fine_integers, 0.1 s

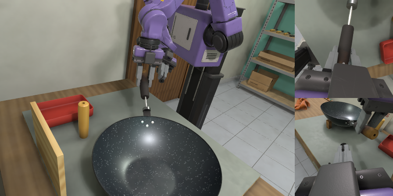R 355 250 155, 48 81 -33, 86 -38 33, 4. L 464 307 162, 4 14 -99, 96 -27 0, 30. Base. Camera 758 858 463, -44 -75 -50, -90 41 16
35492,24956,15458,-17625,-14613,-15298,428,46416,30728,16156,-24307,-18473,-1766,3012,0,0,0

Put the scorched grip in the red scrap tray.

35500,24973,15456,-17632,-14615,-15297,0,45294,26573,17640,-24304,-18472,-1725,47,16,0,1
